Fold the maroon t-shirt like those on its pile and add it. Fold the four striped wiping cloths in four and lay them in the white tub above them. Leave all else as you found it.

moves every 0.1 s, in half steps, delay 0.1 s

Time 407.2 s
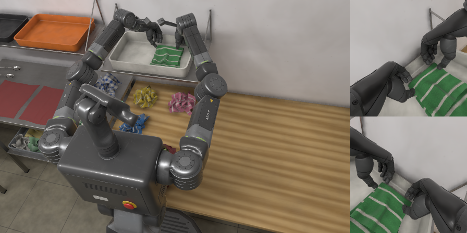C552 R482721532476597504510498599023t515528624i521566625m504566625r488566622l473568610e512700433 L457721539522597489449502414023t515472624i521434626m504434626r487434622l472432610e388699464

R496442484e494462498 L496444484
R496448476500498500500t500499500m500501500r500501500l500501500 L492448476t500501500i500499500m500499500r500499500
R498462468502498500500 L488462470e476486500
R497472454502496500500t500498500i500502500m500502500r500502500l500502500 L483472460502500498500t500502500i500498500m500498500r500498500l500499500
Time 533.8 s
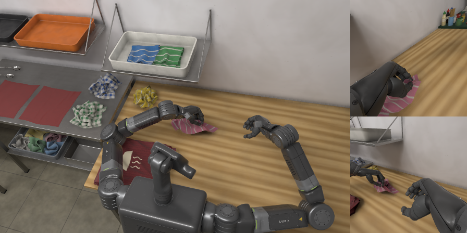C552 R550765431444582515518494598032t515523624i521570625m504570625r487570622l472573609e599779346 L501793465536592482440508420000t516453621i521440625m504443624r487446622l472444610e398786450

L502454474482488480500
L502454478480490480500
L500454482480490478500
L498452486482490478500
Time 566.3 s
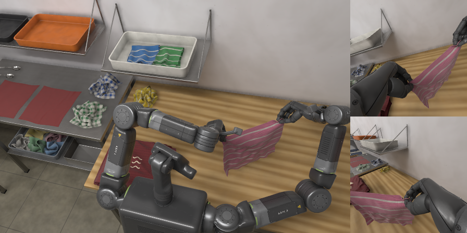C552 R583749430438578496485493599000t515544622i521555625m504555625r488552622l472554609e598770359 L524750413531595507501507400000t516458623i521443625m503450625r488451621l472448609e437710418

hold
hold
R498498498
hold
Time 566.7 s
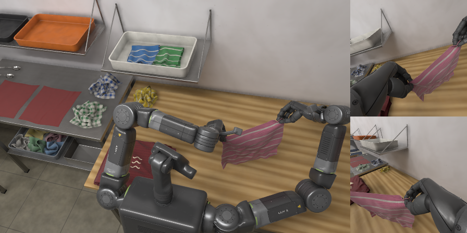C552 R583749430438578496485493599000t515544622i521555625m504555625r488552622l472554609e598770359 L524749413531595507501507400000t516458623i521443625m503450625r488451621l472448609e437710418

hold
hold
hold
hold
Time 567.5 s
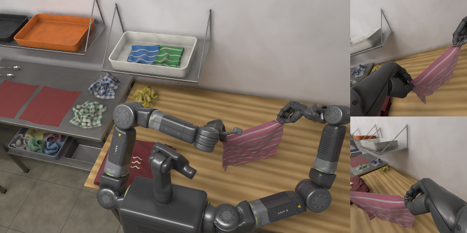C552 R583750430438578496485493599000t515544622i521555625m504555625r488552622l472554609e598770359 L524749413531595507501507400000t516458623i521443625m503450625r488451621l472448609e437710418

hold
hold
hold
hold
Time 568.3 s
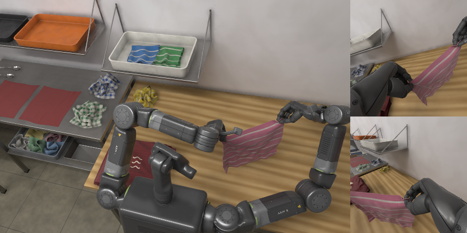C552 R583750430438578496485493599000t515544622i521555625m504555625r488552622l472554609e598770359 L524749413531595507501507400000t516458623i521443625m503450625r488451621l472448609e437710418

hold
hold
hold
hold
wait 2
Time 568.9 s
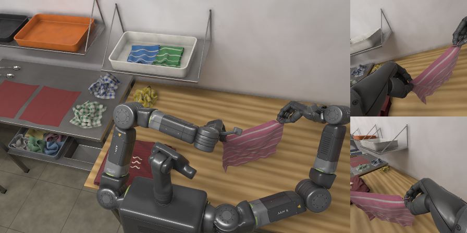C552 R583750430438578496485493599000t515544622i521555625m504555625r488552622l472554609e598770359 L524749413531595507501507400000t516458623i521443625m503450625r488451621l472448609e437710418

hold
hold
R496512500502500498500 L496512500e498494494
R496528504502502498500 L496530504e494490490
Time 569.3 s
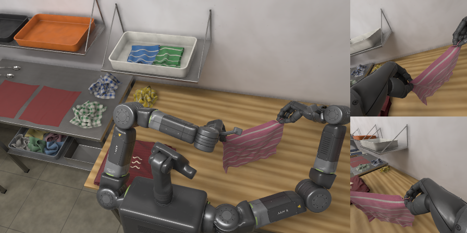C552 R583750430438579496485493599000t515544622i521555625m504555625r488552622l472554609e598770359 L524750413531595507501507400000t516458623i521443625m503450625r488451621l472448609e437710417

R496550508500504496500 L494550508e494498500
R494562514500504496500 L492562514
R492568520500504496500 L490566520
R490564522502504496500 L490564524
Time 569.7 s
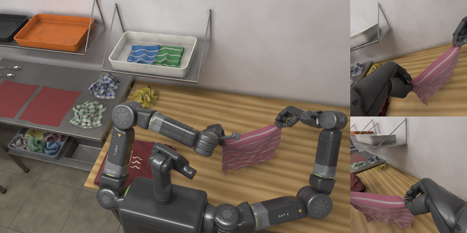C552 R582762433440580498487493599000t515544622i521555625m504555625r488552622l472554609e599776354 L523762416531595507501507400000t516458623i521443625m503450625r488451621l472448609e436711419

R490558526502506494500 L488560526500500502500e506530532
R488554532502506494500 L486556532500498502500e504532534
R485552540500504494500 L485554540500498502500e500530532
R483552546500504494500 L483554546500498502500
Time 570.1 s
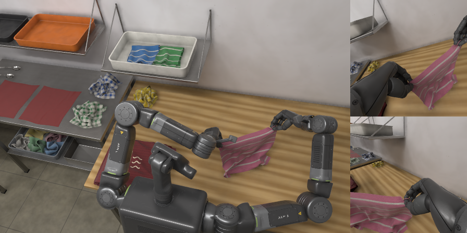C552 R580774440443582501490493599000t515544622i521555625m504555625r488552622l472554609e599780352 L521774422530595507502507400000t516458623i521443625m503450625r488451621l472448609e435717426

R481550550502504494500 L483550550500498502500
R481548554502504494500 L481548554502498502500
R479546558502504494500 L481546558502498502500
R479542558502504496500 L481546560500498504500
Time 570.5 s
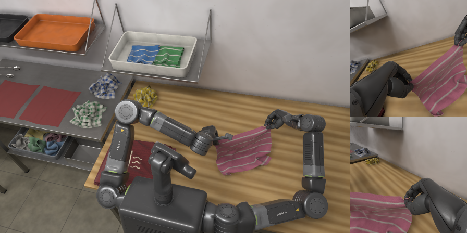C552 R577784451446584502492492599000t515544622i521555625m504555625r488552622l472554609e597783358 L517784433528596508503507400000t516458623i521443625m503450625r488451621l472448609e432723432

R479542560502504494500 L481544560
R479544560502504494500e487512540 L481542560500498502500e484526522
R479540558502504494500 L479540560502498502500e482522520
R479538556502504494500 L479540558502496502500e484524520
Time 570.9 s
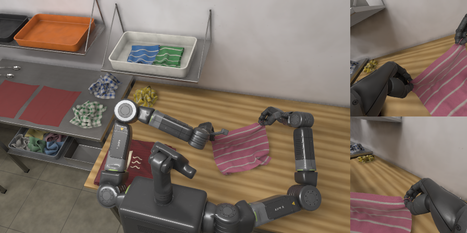C552 R573794463449586504495492600000t515544622i521555625m504555625r488552622l472554609e594786366 L514793445526596508504507400000t516458623i521443625m503450625r488451621l472448609e428728437

R479536558504504494500 L481540558e484528522
R479538558504504494500 L481540558504496500500
R479538560504506494500 L481538560
R479536560504506494500 L479536560504496500500
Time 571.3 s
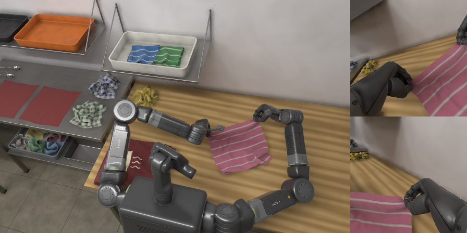C552 R570801475452588508497490599000t516544622i521555625m504555625r488552622l472554609e590789374 L510802457525596510506509401000t516458623i521443625m503450625r488451621l472448609e425733441

R479532562504504494500 L479532562
R479528562504504494500 L479528564504498500500e484522514
R479522564504502494500 L479524564506498500500
R479520564506502494500 L479520564508498500500
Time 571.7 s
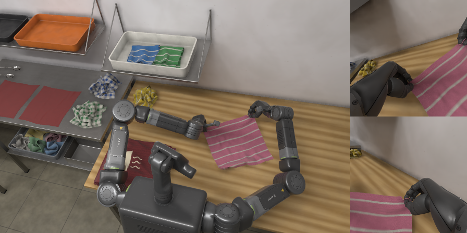C552 R566808487456589511499488599000t516544622i521555625m504555625r488552622l472554609e584791384 L507808470525596512507511401000t516458623i521443625m503450625r488451621l472448609e422738444

R481514554 L481514552
R485508540506502496500 L485508540504500498500
R492500520 L492502520
R496498506 L496500506502500500500
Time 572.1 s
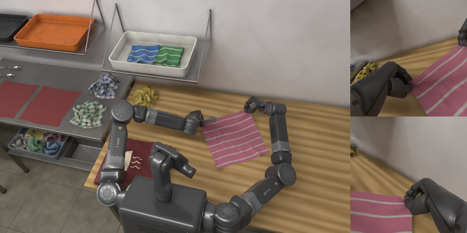C552 R563810496458590514499484599000t516544622i521555625m504555625r488552622l472554609e579791390 L504810479525596515508514401000t516458623i521443625m503450625r488451621l472448609e419741446

hold
R498498496500500500500 L498498498
hold
hold
R500490490500498500500 L500490490
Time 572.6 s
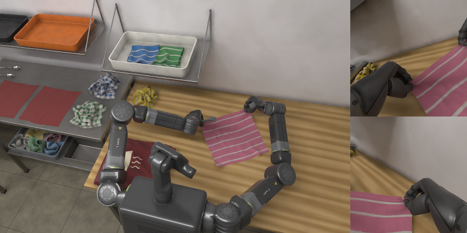C552 R563811496458590514499484599000t516544622i521555625m504555625r488552622l472554609e579791390 L504811479524596516508514401000t516458623i521443625m503450625r488451621l472448609e419741446

R504480482 L502480480502500500500
R508470468502496500500 L508472468504498500500e516478488
R511466460 L511468458504498500500
R513472452502496500500 L513472452504498500500
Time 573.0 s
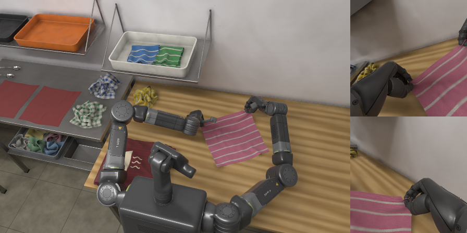C552 R565807492457589514497484599000t516544622i521555625m504555625r488552622l472554609e583790386 L505807475524595517508516402000t516458623i521443625m503450625r488451621l472448609e421737444

R513478452504496500500 L513478450504498500500
R513482450504494500500 L515484450504498500500
R515484448504494500500e527498454 L515484448504498500500
R515488446504496500500 L515488446504498500500
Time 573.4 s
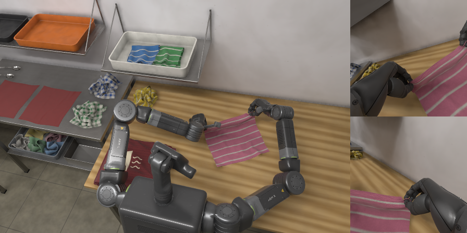C552 R568803483457589515495481598000t516544622i521555625m504555625r488552622l472554609e588791378 L509803466524595520510518402000t516458623i521443625m503450625r488451621l472448609e426735441

R515490444504496500500 L515492444504498500500e540488483
R515498444504494500500 L515498444504498500500e542488481
R515502446504492500500 L515504446504498500500
R515512448502492498500 L515512448504498500500
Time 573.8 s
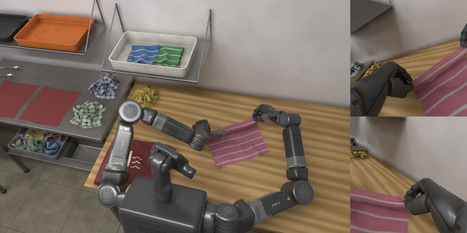C552 R571802472457589516491478597000t515544622i521555625m504555625r488552622l472554609e593792367 L512802455524594523511521403000t516458623i521443625m503450625r488451621l472448609e434732438

R515514450502494498500 L515516448504498500500e544520495
R513518450504494498500 L513520450e542538503
R513522452504494498500 L513524450502498500500e540550509
R513526454504494498500e506506474 L511528454e540556507
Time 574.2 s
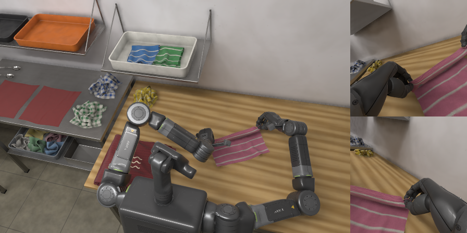C552 R575806462457589516487476596000t515544622i521555625m504555625r488552622l472554609e595793357 L515806445523594526512524404000t516458623i521443625m503450625r488451621l472448609e442738438

R511528456504494498500e507506454 L513530456502498500500e542558505
R511532456504494498500e507502452 L511532458504498500500e542562503
R511536458504494496500 L511536458e542568501
R511532460 L511534458502498500500e538566499
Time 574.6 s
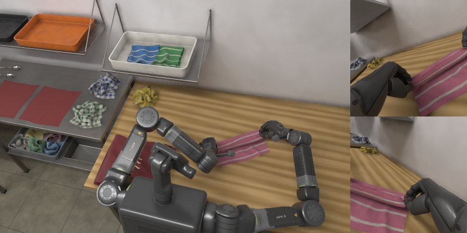C552 R577813454458589517483474595000t515544622i521555625m504555625r488552622l472554609e597793347 L518812437522593528513526404000t516458623i521443625m503450625r488451621l472448609e450750439

R509532460502496498500 L509534460e534564496
R506526466502496500500 L506528468e528554494
R504520474 L504520476e520540494
R502510486500498500500 L502510486e512522496
